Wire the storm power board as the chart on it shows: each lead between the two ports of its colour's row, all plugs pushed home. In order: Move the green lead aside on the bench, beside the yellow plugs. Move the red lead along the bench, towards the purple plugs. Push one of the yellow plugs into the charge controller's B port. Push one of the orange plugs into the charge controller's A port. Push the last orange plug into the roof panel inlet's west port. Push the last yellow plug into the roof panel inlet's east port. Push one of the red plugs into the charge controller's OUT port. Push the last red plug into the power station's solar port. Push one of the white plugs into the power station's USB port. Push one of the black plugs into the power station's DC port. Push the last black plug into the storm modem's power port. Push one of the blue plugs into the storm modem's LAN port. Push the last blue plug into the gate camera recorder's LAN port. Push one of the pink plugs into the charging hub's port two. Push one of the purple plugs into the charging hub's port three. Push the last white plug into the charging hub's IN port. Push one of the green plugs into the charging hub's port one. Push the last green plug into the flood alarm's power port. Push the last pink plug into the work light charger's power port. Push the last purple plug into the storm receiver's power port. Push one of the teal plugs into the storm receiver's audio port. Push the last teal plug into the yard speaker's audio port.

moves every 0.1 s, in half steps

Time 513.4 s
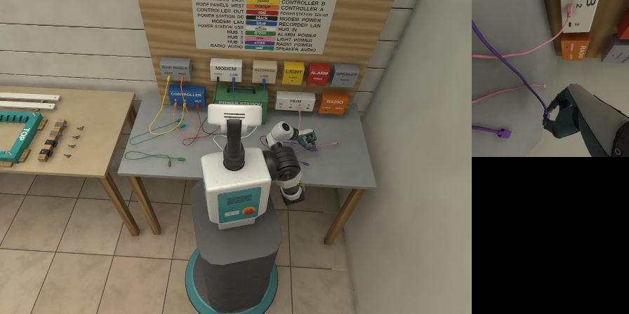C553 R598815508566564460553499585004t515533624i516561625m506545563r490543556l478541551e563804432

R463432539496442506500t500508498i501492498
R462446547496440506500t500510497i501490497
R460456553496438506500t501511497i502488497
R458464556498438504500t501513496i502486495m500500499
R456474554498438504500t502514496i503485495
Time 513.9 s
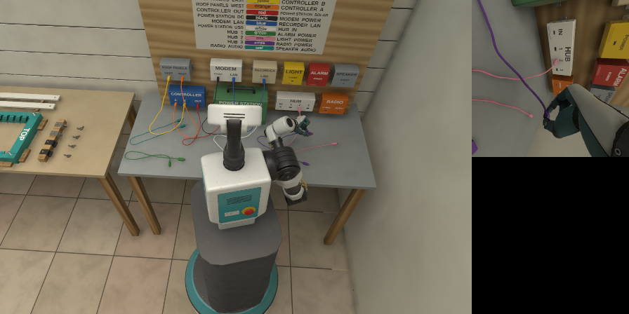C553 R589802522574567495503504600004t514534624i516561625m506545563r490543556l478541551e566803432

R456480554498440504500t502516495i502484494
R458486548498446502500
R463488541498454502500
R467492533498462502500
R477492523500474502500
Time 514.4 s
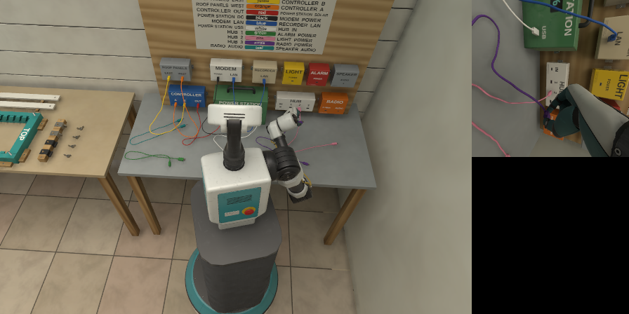C553 R579799534569568525460506592002t513535624i516560625m507545562r490543556l478541551e570801434

R486496510500486502500t503513496i502487496
Rt503511496i502489496
Rt502506498i501494498
hold
Ri501495499m500500501
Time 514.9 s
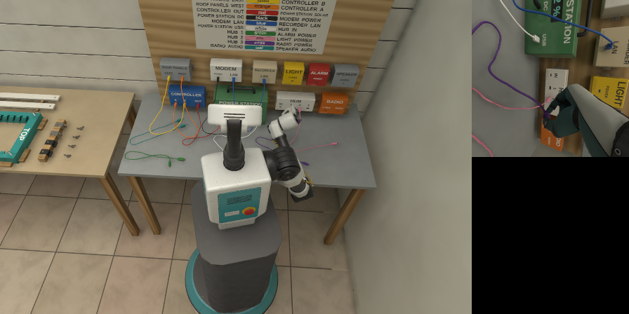C553 R578799536566569530455505589002t515535624i516559625m507545562r490543556l478541551e572800434

hold
B500499500
B498493500
B496485500
B493476500
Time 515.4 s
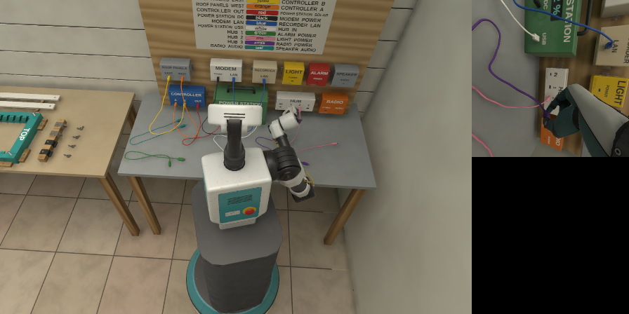C553 R578798536566569530455505589002t515535623i516560625m507544563r490543556l478541551e575800434

B492469500
B490463500
B489458500
B488457500
B488456501
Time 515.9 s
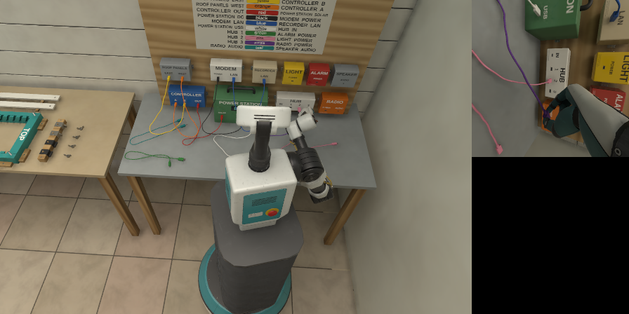C553 R600799535566569529455505589002t515535623i516560625m507544563r490543556l478541551e595800433

B488457501
B490460500
B491465500
B492471500
B494480500
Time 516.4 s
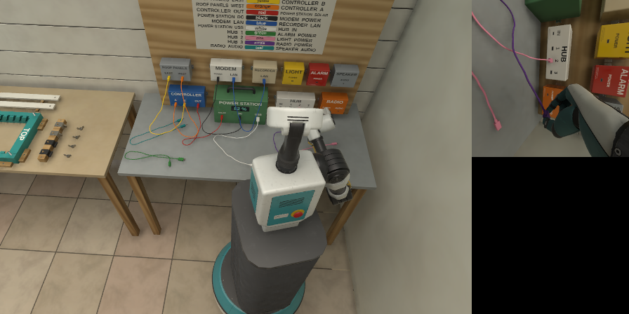C553 R618799534566569530455505589002t515535623i516560625m507544563r490543556l478541551e613800432

B497489500
hold
hold
hold
hold
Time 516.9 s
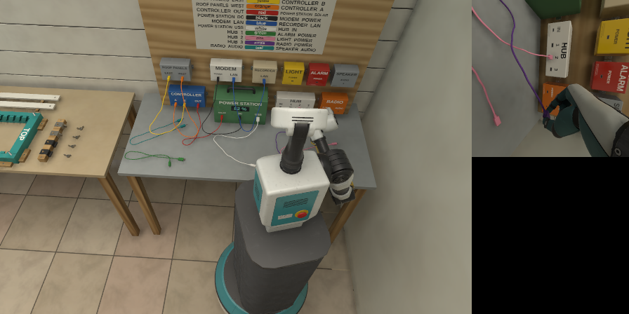C553 R622798534566569530455505589002t515535623i516560625m507544563r490543556l478541551e616801432

hold
hold
Rt500506499i501493498
hold
hold
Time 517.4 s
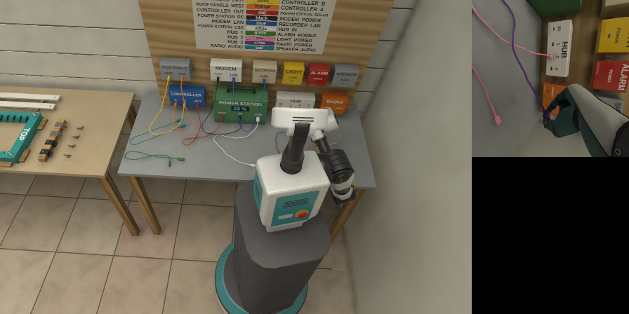C553 R622799534566569530455505589002t514535624i516560625m507545563r490543556l478541551e617800432

hold
hold
hold
hold
hold
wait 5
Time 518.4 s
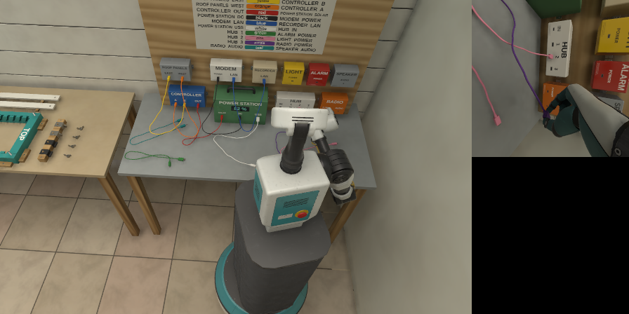C553 R622799534566569530455505589002t514535624i516560625m507545563r490543556l478541551e617800432

R488498508500486500500
R477500519500472500500
R467502527500458500500
R461504531500448500500t501508498
R457506535500442502500t502510497i501491497
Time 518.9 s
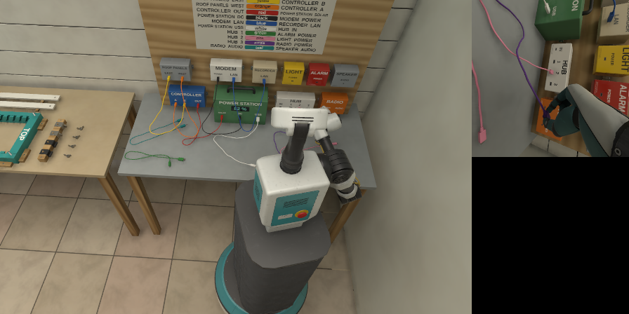C553 R615800540554569548430506571002t514535624i516560625m507545563r490543556l478541551e622798432

R455506536500438502500t502511496i501489496
R457510531502438504500t502513496i502487496
R459516527502438504500t501514495i502486495
R461526521504438506500t502516494i503484494m500501499
R465532523504438508500i502484494
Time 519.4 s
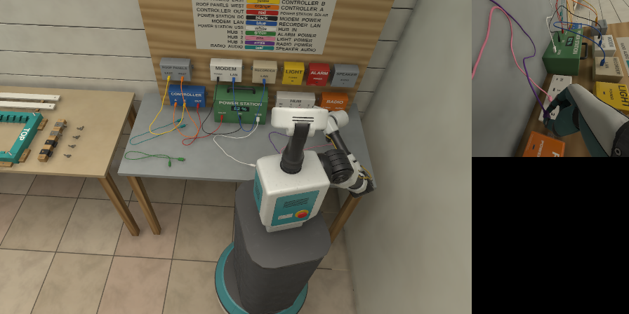C553 R604805548520569570403503526001t514536624i517559625m507545563r490543556l478541551e633790435

R477536537506450508500
R486534555506464508500
R488528562504480506500t503513495i502487495
R490516556502490504500t503512496i502489496
R493506532t502511497i501491497
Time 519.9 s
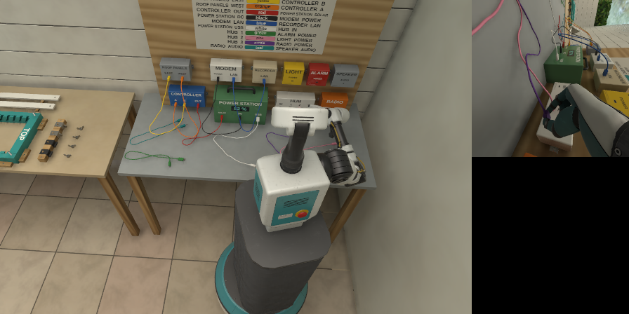C553 R600812562501567575400497503003t514534624i516560625m507545562r490543556l478541551e627789447

Rt501510498i501492498
R500496498t501508498i501493498
Rm500500501
hold
R498496498
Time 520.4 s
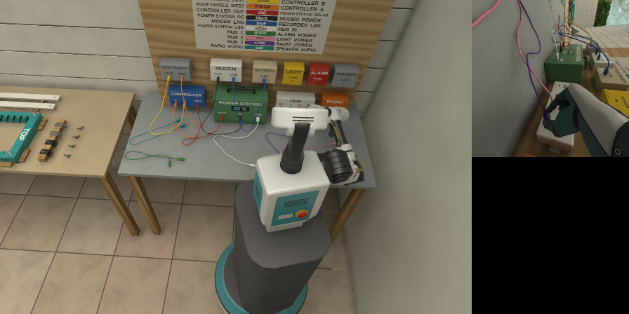C553 R600812562501567575400497503004t514534624i515561625m507545563r490543556l478541551e626788449

hold
hold
hold
hold
hold
R500496496
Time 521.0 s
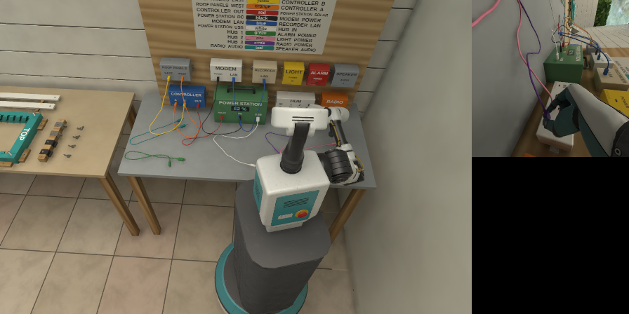C553 R600812562501567575400497503004t514534624i515561626m507545563r490543556l478541551e626788449

hold
hold
hold
hold
hold
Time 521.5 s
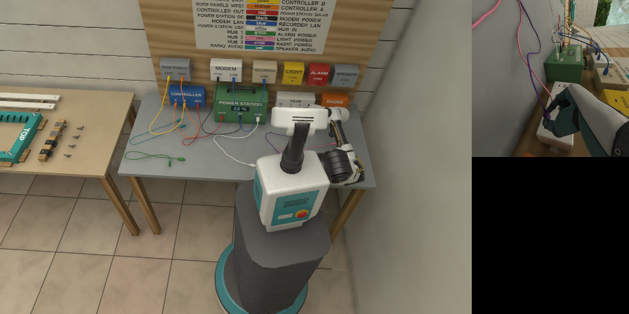C553 R600812562501567575400497503005t514533624i515561626m507545563r490543556l478541551e626788449

hold
hold
hold
R494494506488502496500
R491492516478504495500
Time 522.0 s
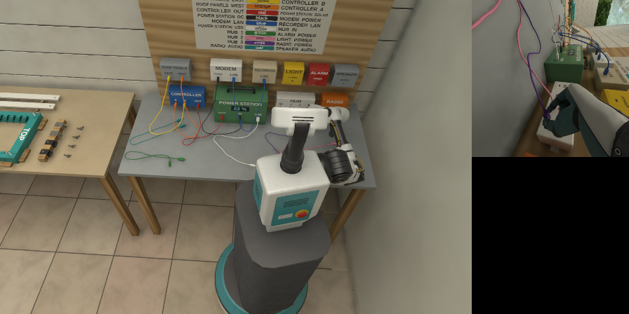C553 R600812562501567574400497504005t514533624i515561626m507545563r490543556l478541551e625788450

R489492518482502495500t501510497
R494496512t501509497
R500496506498500498500
hold
Rm500499500
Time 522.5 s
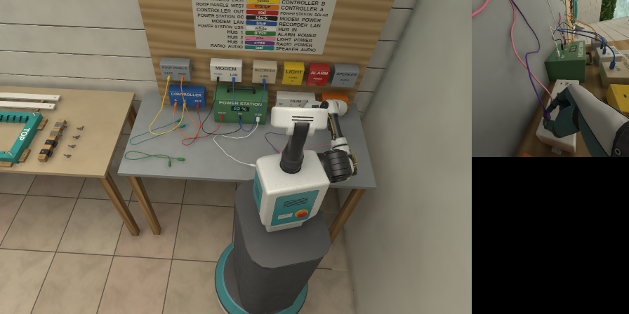C553 R599812566504574567400501505005t514533624i515561626m507545563r490543556l478541551e620787457

R498498498
hold
hold
hold
hold
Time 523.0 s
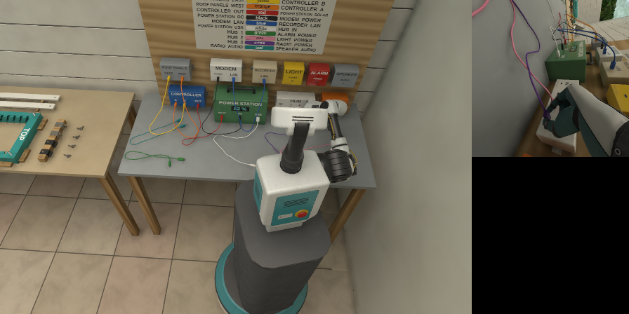C553 R599812566504574567400501505004t514533624i515561626m507545563r490543556l478541551e620787457

hold
hold
hold
hold
hold
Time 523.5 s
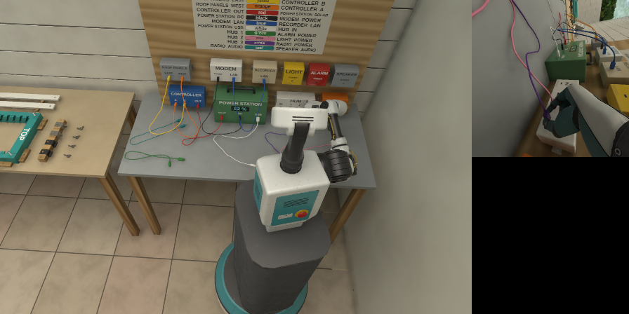C553 R599812566504574567400501505004t514533624i515561626m507545563r490543556l478541551e620787457

hold
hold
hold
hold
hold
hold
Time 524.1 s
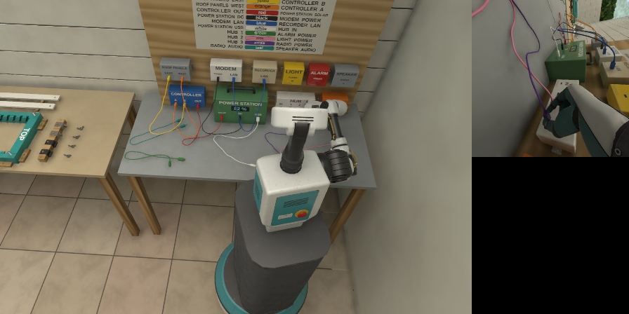C553 R599812566504574567400501505004t514533624i515561626m507545563r490543556l478541551e620787457

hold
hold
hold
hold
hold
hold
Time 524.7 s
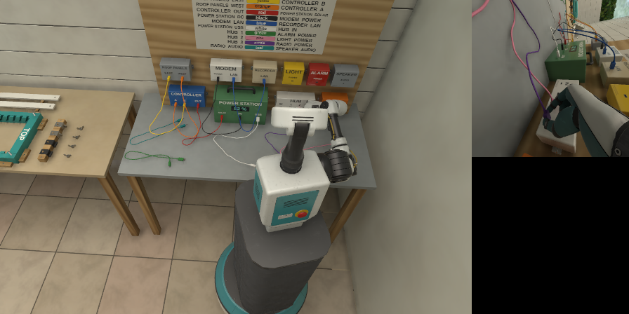C553 R599812566504574567400501505004t514533624i515561626m507545563r490543556l478541551e620787457

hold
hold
R502494496500492504500
R504494494498484506500
R508494494498478506500t501510497
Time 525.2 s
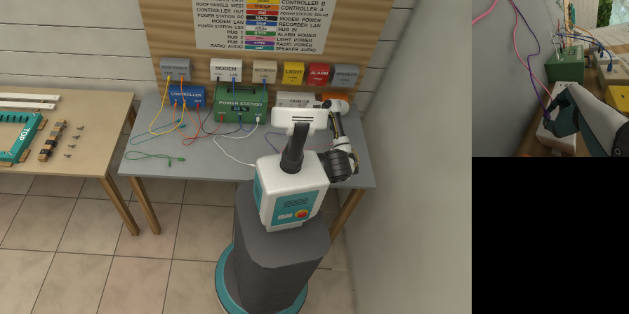C553 R600812565499575567400499500004t514533624i515561626m507545563r490543556l478541551e622786457

R506496496498478506500t501509498
R504496500
R500496502
R498496502500498500500
R498496502
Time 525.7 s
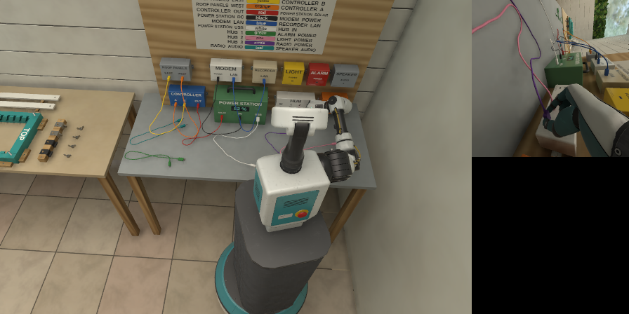C553 R601812566490575565401496490004t514533624i515561626m507545563r490543556l478541551e623783461

R498496504
R498496506
R500496508500498500500
R500496508
R500494508500496500500
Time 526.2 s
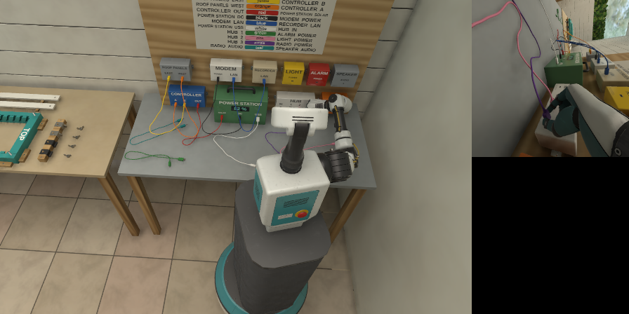C553 R601812568489575565401496489004t515534624i515561626m507545563r490543556l478541551e621781463

R500494506500496498500
R500496504t500511496i502490497
Rt500512496i502489497
R498496502500500500500t500514495i502487496
Rt500515495i502485495
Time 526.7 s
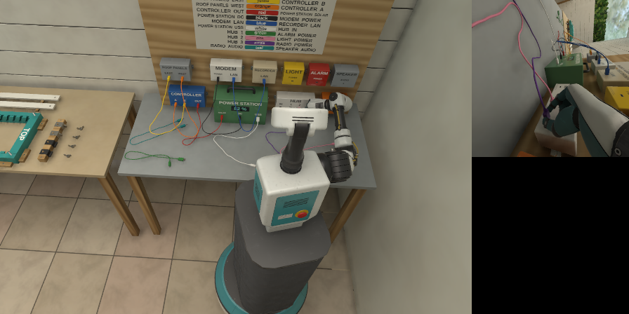C553 R601812568489576564401496487003t515535624i516562626m507545563r490543556l478541551e620780465

Rt500516494i502483494m500501500
Rt500517494i502482494
R498496502t501525490i504474489
R500498504500498500500t502530486i506469485
R500500506500496500500t502531486i506468485
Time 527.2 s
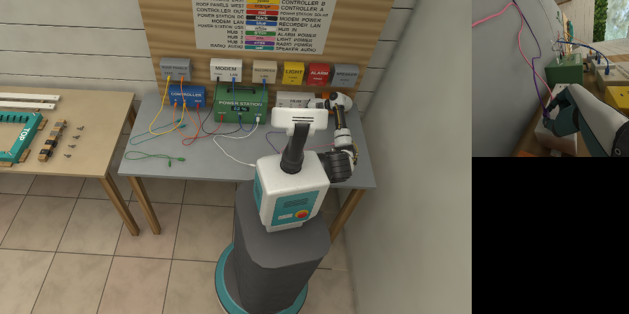C553 R601812569488576564401496486002t515536624i517561626m507545563r490543556l478541551e620780466

R498498508
R498494510
R498490512
R498490512
R498490512500500500500
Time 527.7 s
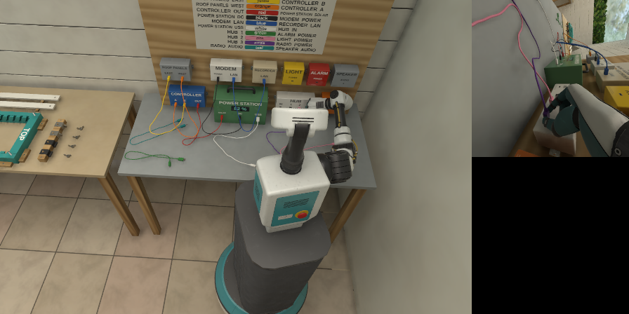C553 R601811569487576564401496485002t516536624i516561626m507545563r490543556l478541551e619778468

R498494514
R498500514
R498502514502500500500
R498502512
hold
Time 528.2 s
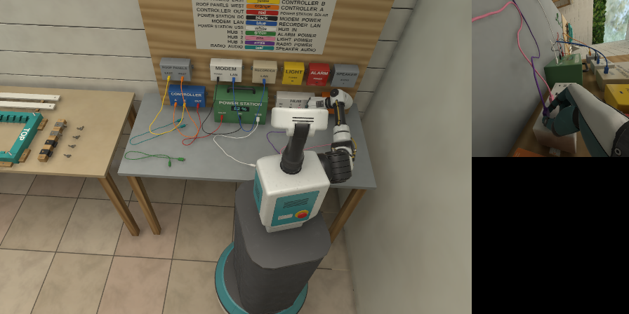C553 R601812571486576563401495484002t517537624i515561626m507545563r490543556l478541551e618777470

R498496510502500498500t499529486i506468484
hold
hold
R498498508
R498498500500500500500
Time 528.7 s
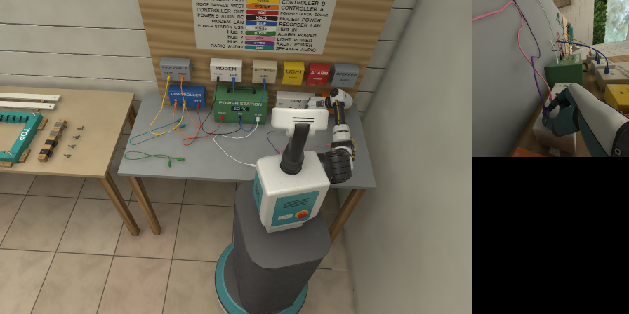C553 R601811571486576563401496484002t517537624i516562626m507545563r490543556l478541551e618777470

hold
hold
Rt498529486
hold
R498496498500500500500
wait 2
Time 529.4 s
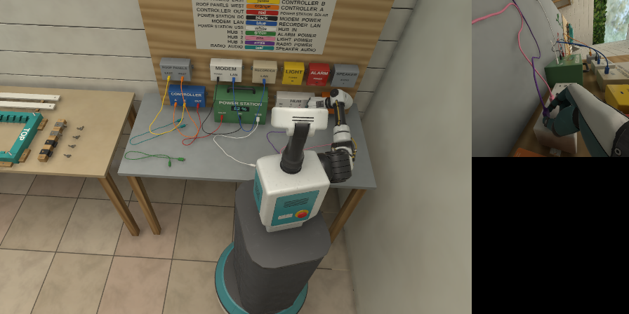C553 R601812571486577563401496484002t516537624i516562626m507545563r490543556l478541551e618777469

hold
R498496498
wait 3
Rt499524489i505471487
Rt499511496i502487496
Rt500499500i500501500
Rt500498500i500503500
Rt500496500i500504500
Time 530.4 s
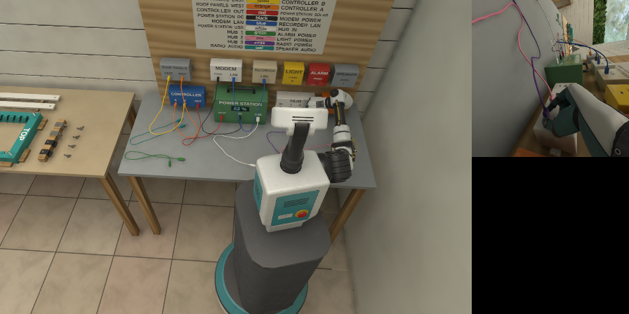C553 R601812571486577563401496484006t516534624i516565626m507545563r490543556l478541551e618777469

Rt499491500i500507499m500498503r500500503l500499501
Rt499491500m500499504r500499504l501498505
Ri499502500m500498507r500498507
Rt499499501i499497500m499500509r500498508l501499507
R500488488502502500500t500505500i500495499m499500506r500499505l500500504
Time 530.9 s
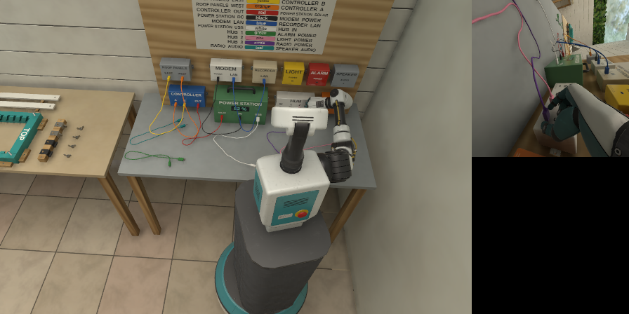C553 R601812571486577563401496484014t515526624i515568626m506543572r490540565l479539558e618777469

R499478478504502500500t501514497i502488496m500500501r499500500l500500501
R501468456502502498500t502519495i503483495m500500497r500500497l500500497
R500458436500502498500t501512496i501489497r500500497
R499458420496512496500t499489503i498508503m500500502r500500502l500500502
R499462414490524492500m500500502r500500502l500500502
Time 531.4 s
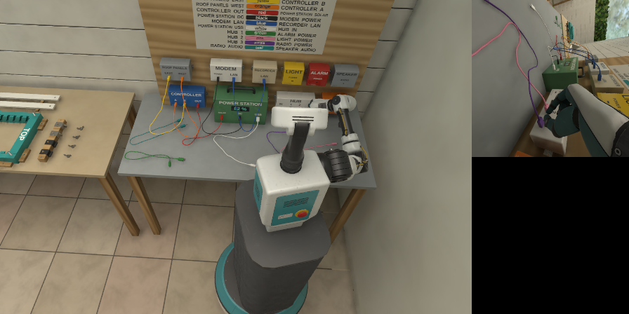C553 R602804557492577563401498490001t516536623i516560624m506543572r490540564l479539558e629781457

R503474422484538489500m500500502
R510482438484548489500m500500502r500500501l500500501
R518490449488556488500
R522492451490560490500r500500501
R526490451494562492500
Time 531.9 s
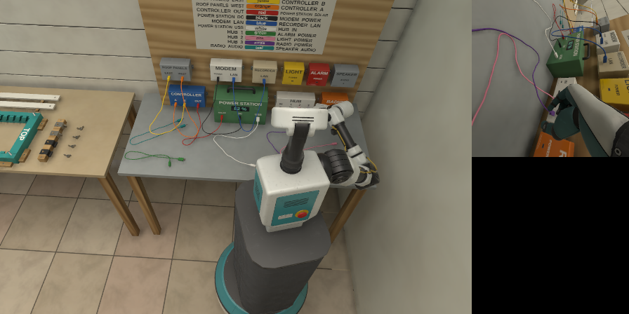C553 R608801542525583549406508533012t515527625i515566625m506543574r490540566l478539559e638783442

R528490449496562494500
R528492449498558496500
R528492451498552496500
R523492459500544498500
R519494467502536498500
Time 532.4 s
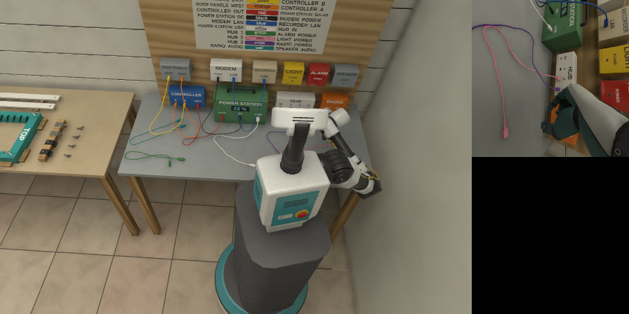C553 R616799530546583532430511571012t515527625i515566625m506543574r490540566l478539559e639786432

R509496480502522498500
R504496490
hold
R498498500
hold
hold
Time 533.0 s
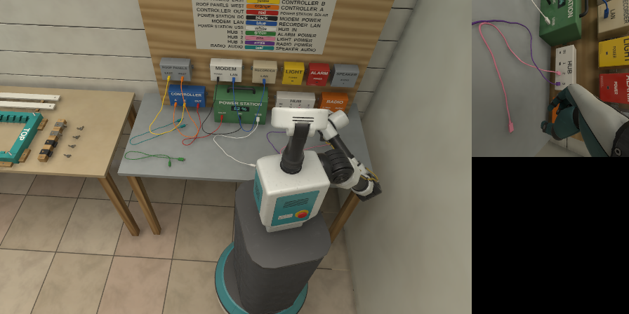C553 R617799528549582530435511575012t515527625i515566625m506543574r490540566l478539559e638787430

hold
R496498502
hold
R496498502
R496498500
hold
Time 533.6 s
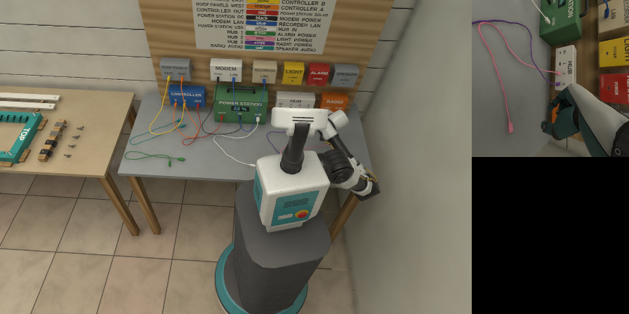C553 R617799528549582530435511575012t515527625i515566625m506543574r490540566l478539559e637788431

hold
B500501500
B500506500
B500514500
B500523500
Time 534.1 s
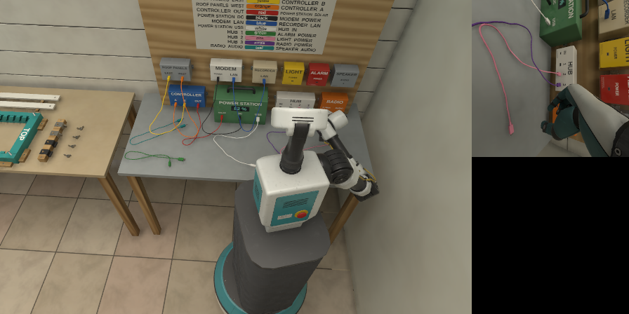C553 R615800528548582530435511575012t515527625i515566625m506543574r490540566l478539559e634789430

B500532500
B499541500
B499548500
B499554500
B499560500
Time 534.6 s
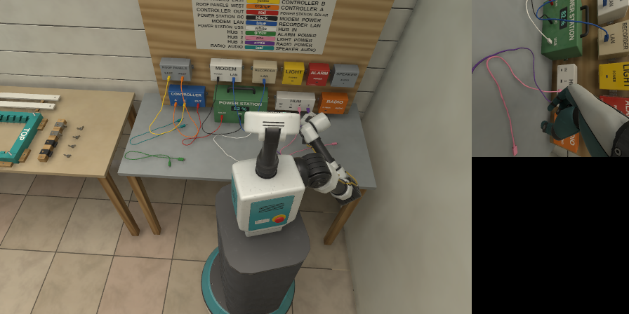C553 R593799523549582530435511575012t515527625i515566625m506543574r490540566l478539559e613789426

B499565500
B499569500
B499572500
B499575500
B499576500
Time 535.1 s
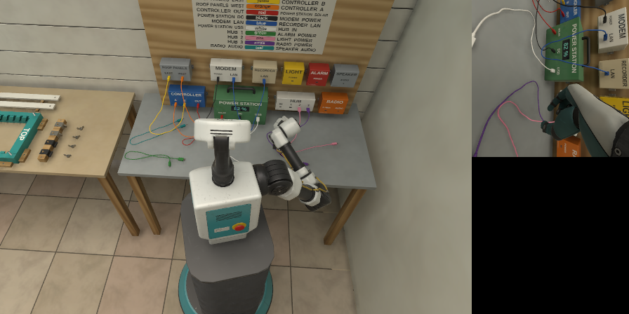C553 R559799515549582530435511575012t515527625i515566625m506543574r490540566l478539559e579789418

B499575500
B499572500
B499571500
B499567500
B499563500
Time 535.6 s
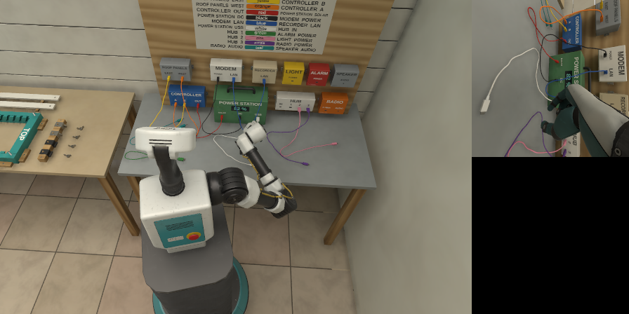C553 R524799507549582530435511575012t515527625i515566625m506543574r490540566l478539559e544788409

B499558500
B499551500
B500544500
B500535500
B500527500
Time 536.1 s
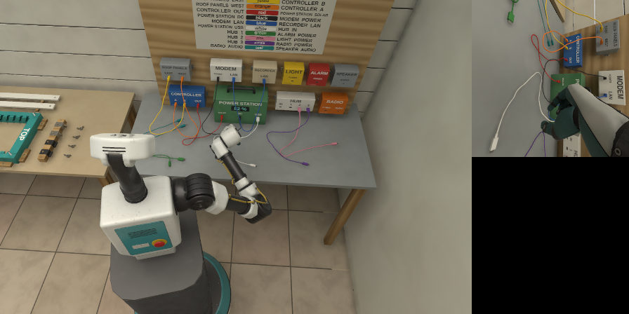C553 R499799501549582530435511575012t515527625i515566625m506543574r490540566l478539559e520788404

B499518500
B500510500
hold
hold
hold
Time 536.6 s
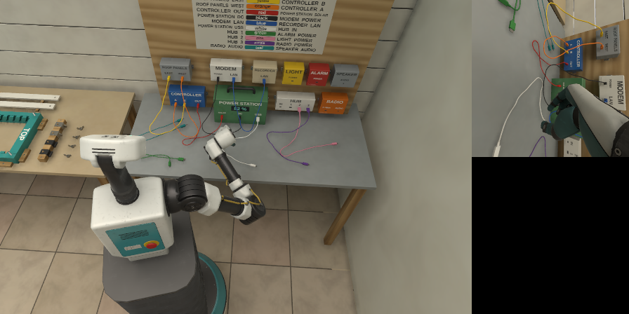C553 R494799500549582530435511575012t515527625i515566625m506543574r490540566l478539559e515788403

hold
hold
R508502496500514500500
R526510493502530502500
R540518491502544504500
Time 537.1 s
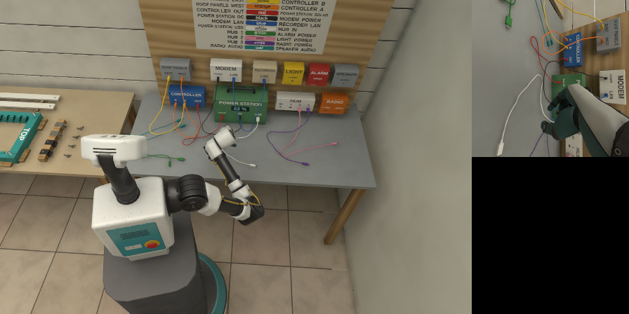C553 R496800500550582527440511579012t515527625i515566625m506543574r490540566l478539559e514789402

R548522488504552506500
R554524486506558508500
R558526484506560506500
R557526482508562506500
R555528482508562504500
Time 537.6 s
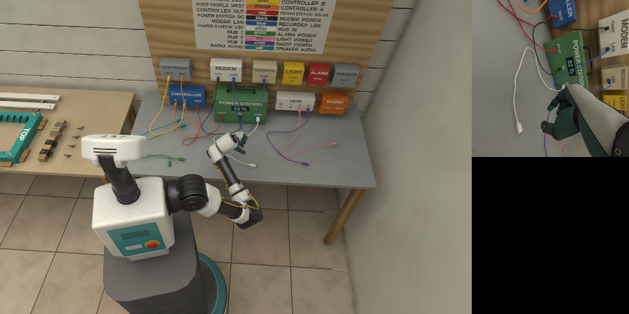C553 R511807495552585504487504599012t515527625i515566625m506543574r490540566l478539559e512791399

R551532482508558504500
R546538484508550502500
R532548487506538500500
R518552491504522500500
R506534496502510500500
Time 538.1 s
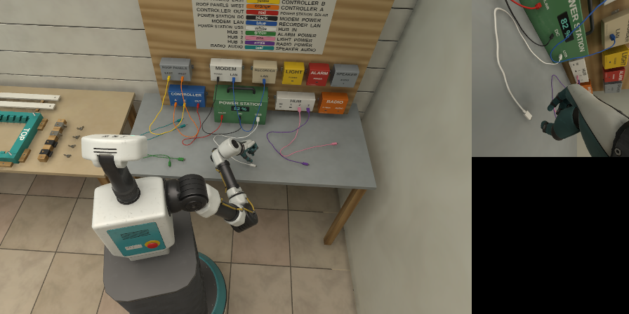C553 R520817491549586489524498597012t515527625i515566625m506543574r490540566l478539559e507795397

hold
hold
hold
hold
R498506500500502492500
R498516500497502484500
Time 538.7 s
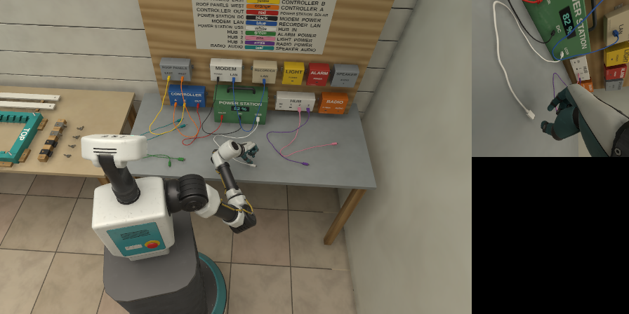C553 R521820491549586489526498596012t515527625i515566625m506543574r490540566l478539559e505796397

R496522500495502480500
R496520502493502478500
R496520502493502478500
R496520502495500478500
R496522500495500478500
